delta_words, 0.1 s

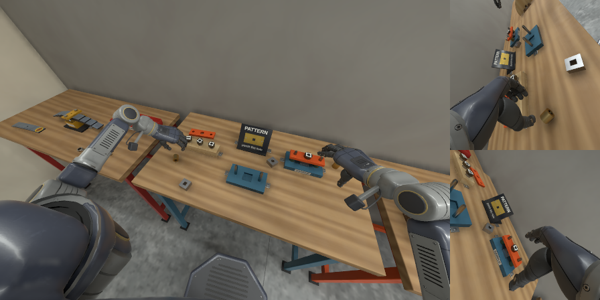R 363 430 294, 14 91 40, -31 -34 89, 96, tips 15 -12 123, 21 106 124, 4 106 125, -13 107 122, -28 104 102. L -229 525 469, 1 98 22, -100 1 -2, 46, tips 15 -16 125, 21 -77 125, 4 -77 125, -13 -78 122, -28 -80 110. Base. Camera 619, 0 75 66, 100 0 0

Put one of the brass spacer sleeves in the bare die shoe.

R right 0 L left 20 down 13 away 4 tipnear 1 ccw 1 close 1t500500500i500500500m500501500r500500500l500501500 B500500500
